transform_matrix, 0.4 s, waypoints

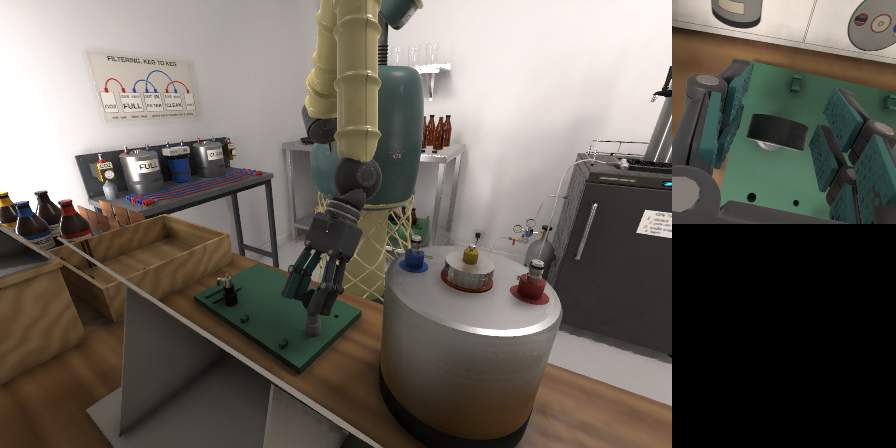R 697 -432 900, 30 -51 -81, -87 -50 -1, 54. Camera 1137 -520 1219, -88 28 -38, 31 95 -1
matrix: 0.395 -0.869 0.299 0.697 -0.704 -0.495 -0.509 -0.432 0.591 -0.009 -0.807 0.900; gripper: 0.054

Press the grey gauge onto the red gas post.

gripper: 0.028
